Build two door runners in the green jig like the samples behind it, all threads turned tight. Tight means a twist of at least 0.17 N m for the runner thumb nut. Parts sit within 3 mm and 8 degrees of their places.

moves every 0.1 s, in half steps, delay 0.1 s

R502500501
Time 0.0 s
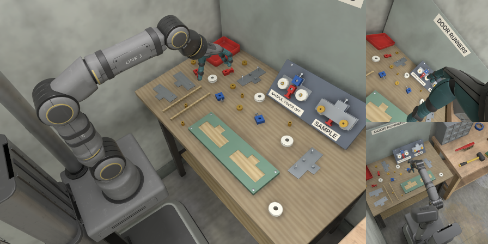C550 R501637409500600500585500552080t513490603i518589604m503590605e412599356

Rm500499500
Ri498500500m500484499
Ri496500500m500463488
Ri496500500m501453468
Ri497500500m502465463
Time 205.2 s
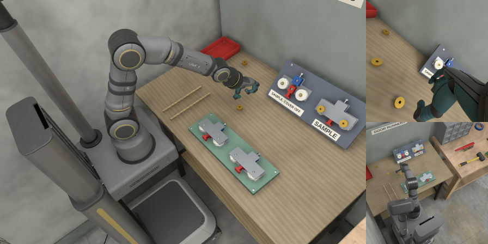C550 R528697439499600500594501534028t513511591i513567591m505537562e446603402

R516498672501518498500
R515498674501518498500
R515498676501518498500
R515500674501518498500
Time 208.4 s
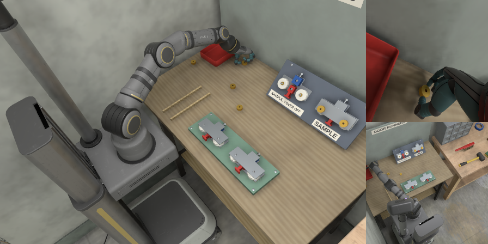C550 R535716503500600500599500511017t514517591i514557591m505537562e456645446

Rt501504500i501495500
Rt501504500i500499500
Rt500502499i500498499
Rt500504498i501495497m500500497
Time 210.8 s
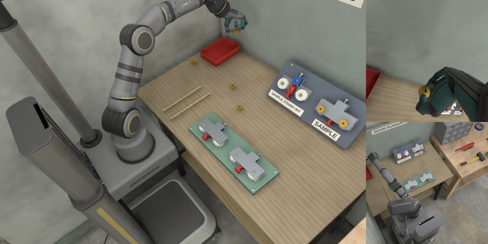C550 R526664495500600500599500511011t515522591i515554592m505538553e445618433

hold
hold
hold
hold
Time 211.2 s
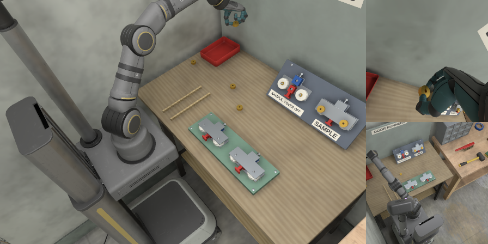C550 R526658495500600500599500511011t515522591i515554592m505538553e446618433

R503502499
R503510499e502514501
R503524499e500528500
R500540500e500542500
R500554500e498550499
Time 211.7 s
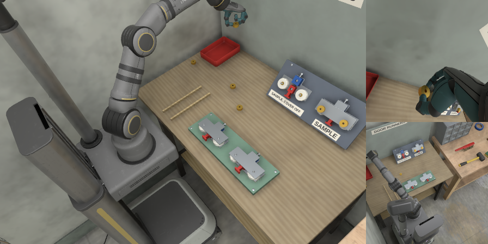C550 R526660495500600500599500511011t515522591i515554592m505538553e446619433

R501564498e498554499
R501564498e498556499
R501560498e498556499
R501556498e500556500
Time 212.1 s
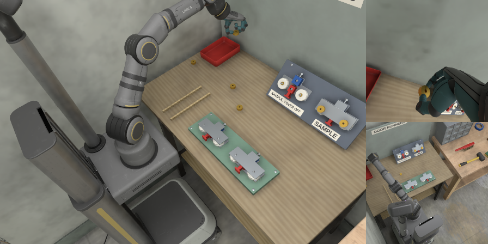C550 R526670495500600500599500511011t515522591i515554592m505538553e446628433

R501554498e500556500
R501556498e500556500
R501554498e500556500
R501556498e500556500
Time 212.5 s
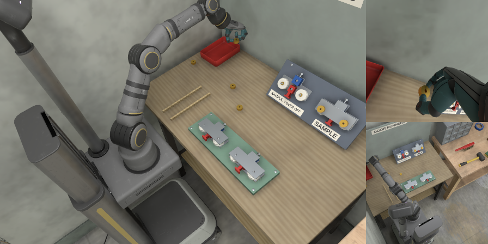C550 R526679495500600500599500511011t515522591i515554592m505538553e446637433

R501554498e500556500
R501554498e500556500
R501552498e500556500
R501550498e502556501
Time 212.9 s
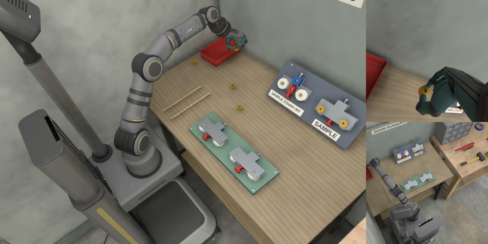C550 R526689495500600500599500511011t515522591i515554592m505538553e446646433

R503542499e502558501
R503530499e502544501
Re502526501
R500506500
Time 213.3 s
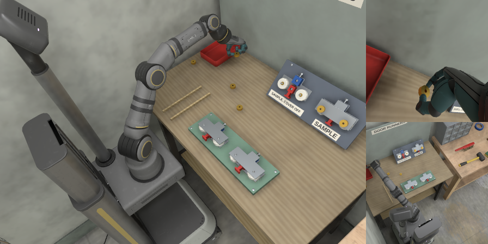C550 R526696495500600500599500511011t515522591i515554592m505538553e446656433

hold
hold
hold
R501500498
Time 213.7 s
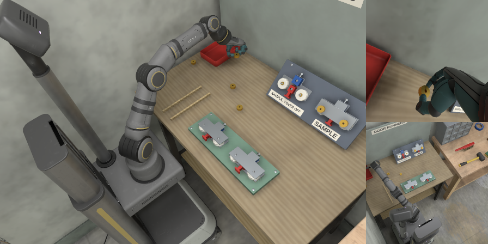C550 R526697495500600500599500511011t515522591i515554592m505538553e446657433

hold
R500498487500496500500
R498498471500490500500t498506497
R495498438500476500500
R490500405500462500500
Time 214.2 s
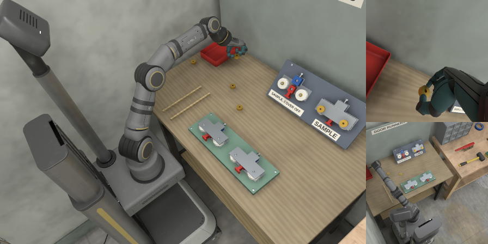C550 R526697492500600500599500514011t514522591i514554592m505538553e445655432

R485500371500448500500
R481500348500438500500
R479500335500432500500
R479500330500432500500
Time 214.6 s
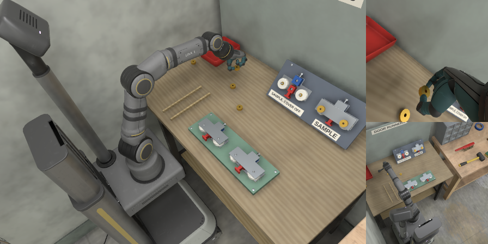C550 R524697471500600500591500542011t513522591i514554592m505538553e439643415

R479500330500430500500
R481500331499430502500
R481500331499430502500
R482498332500430500500
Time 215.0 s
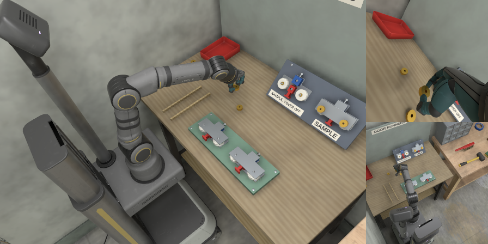C550 R520697443500600500568500574011t513522591i514554592m505538553e432638398

R481498331502428501500
R481498331502428501500
R481500331499428502500
R481500331499430502500
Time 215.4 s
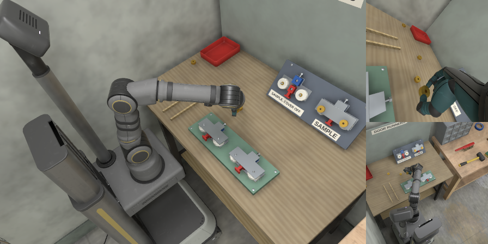C550 R517697416501600500534500594011t513522591i514554592m505538553e433638394

R482500338499432502500
R483500347499436502500
R486510376499448502500
R489524407499460504500
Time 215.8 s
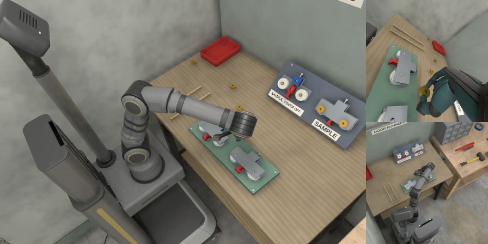C550 R514697390502600500497500600011t513522591i514554592m505538553e444641393

R493534444499476504500
R497538473
R499530491
hold
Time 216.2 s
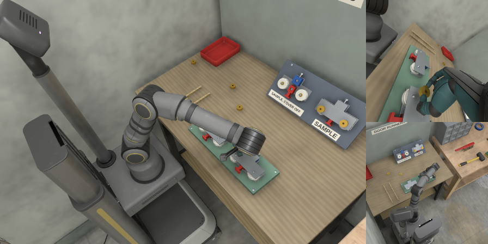C550 R513702380500600500483500599011t513522591i514554592m505538553e452645391

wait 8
R501500503
hold
hold
hold
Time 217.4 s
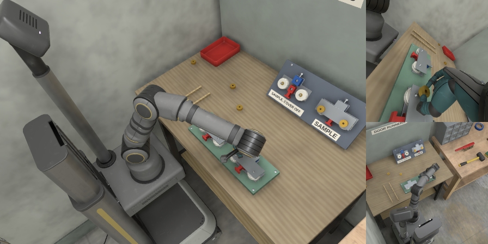C550 R513704380500600500483500599011t513522591i514554592m505538553e452645391

hold
R499502497
R498504493
R495506490502500501500
R497506490
R498508495
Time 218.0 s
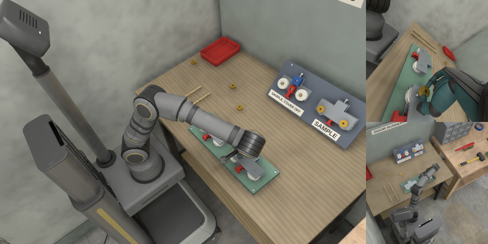C550 R512704379500600500483500599011t513522591i514554592m505538553e453645391

R501508498
R500510500
R502510501t500506497i502490494
R499510502
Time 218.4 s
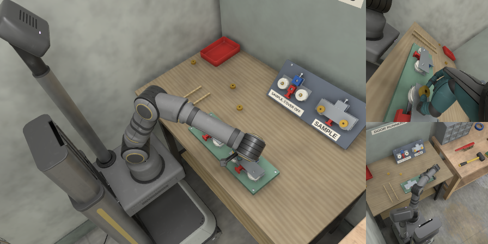C550 R512706379500600501483499599011t513522591i514554592m505538553e453645391

hold
R501498503
hold
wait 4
R501498503500528500500
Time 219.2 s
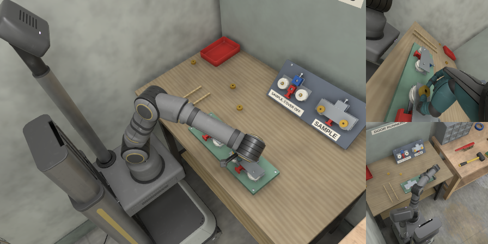C550 R512706378500600501483499598011t514522591i515554592m505538553e453645391

R502500501500558500500
R502500501500596500500
R503500499500622500500
R503500499500638500500
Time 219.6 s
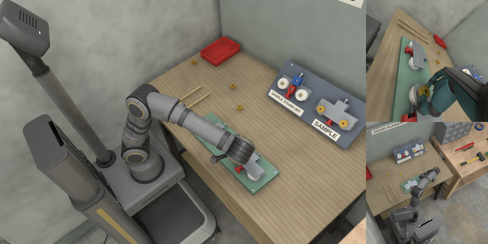C550 R512706378500600500517500598011t514522591i515554592m505538553e448643391

R501500498500644500500
R501500498501642498500
R501500498501640498500
R501500498501632498500
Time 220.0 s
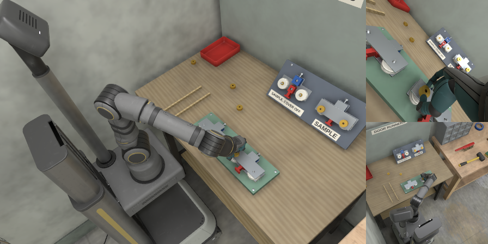C550 R512706378499600500583501555011t513522591i515554592m505538553e425638389

R501500498501624498500
R500500500499618497500
R500500500499616497500e486502563
R500500500499618497500
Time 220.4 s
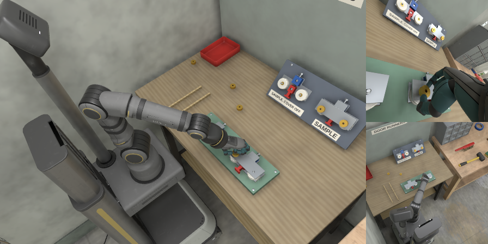C550 R512706378499600500599501487011t513522591i515554592m505538553e412638391

R500500500498626499500
R498500499497634501500
R498500499497642501500
R498500499496646499500t502505498
